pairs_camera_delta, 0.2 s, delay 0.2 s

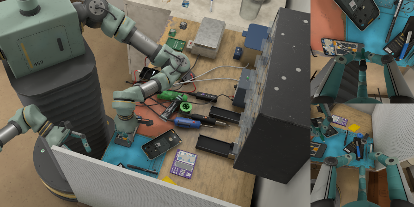R -266 192 1229, 77 61 20, -51 77 -37, 36, tips 0 -26 146, 23 13 147, -22 12 146. L -109 127 1336, -1 58 81, 35 76 -54, 6, tips 0 14 146, 9 -5 146, -8 -3 146. Base. Camera 1259, 1 -58 -82

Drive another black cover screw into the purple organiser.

R: position x=+0 y=+0 z=+0 grip=+1 thumb thumb_x=+0 thumb_y=+1 thumb_z=+0 index index_x=-1 index_y=+0 index_z=-1 middle middle_x=+0 middle_y=+0 middle_z=+0 | L: position x=-3 y=+3 z=+2 rotation rx=+0.8 ry=-35.3 rz=-50.1 grip=+28 thumb thumb_x=-1 thumb_y=-32 thumb_z=-23 index index_x=-31 index_y=+23 index_z=-30 middle middle_x=+29 middle_y=+23 middle_z=-29 | base forward=+0 left=+0 turn_left=+0.0
